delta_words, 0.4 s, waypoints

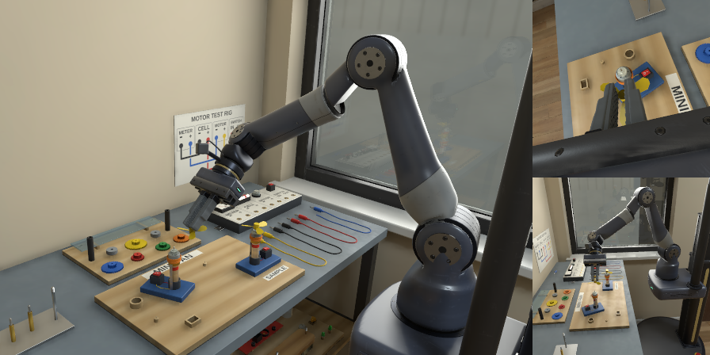R -133 423 884, -48 67 -57, -76 0 65, 11. Base. Camera 586, 2 33 94, 100 -6 0

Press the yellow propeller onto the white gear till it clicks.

R left 3 near 3 tipaway 0 close 11 B500500500
